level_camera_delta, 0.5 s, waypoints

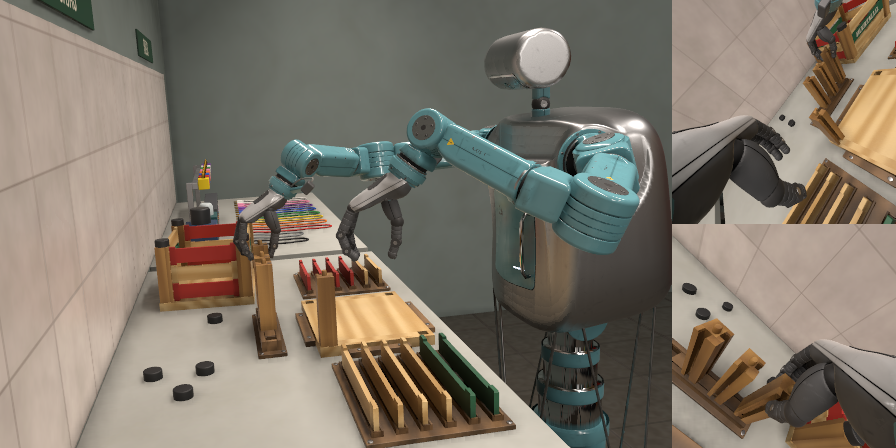R -183 330 1406, 0 100 0, -99 0 -17, 26, tips 15 25 124, 21 66 125, 4 67 125. L 50 266 1103, -1 100 -1, 99 0 -12, 48, tips 15 -16 125, 21 -78 125, 4 -79 126. Base. Camera 1338, -1 19 98, 100 5 0

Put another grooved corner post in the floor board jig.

R530469521500555500486t501510498i500493498m500497499 L543494449501516499500t500500500i500501500m500500500 B500500500
